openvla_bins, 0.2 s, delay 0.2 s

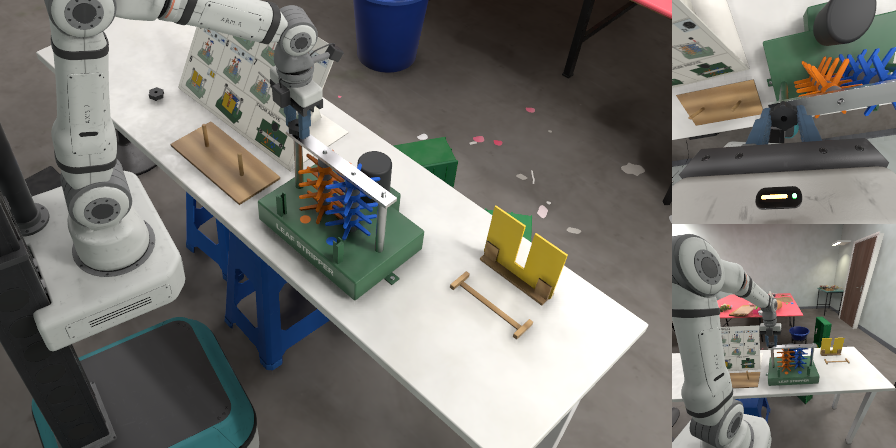R -76 -194 1529, -1 66 75, 61 60 -52, 35. Base. Camera 1252, 1 -66 -75

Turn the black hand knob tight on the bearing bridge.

128 128 128 128 128 128 108 128 128 128
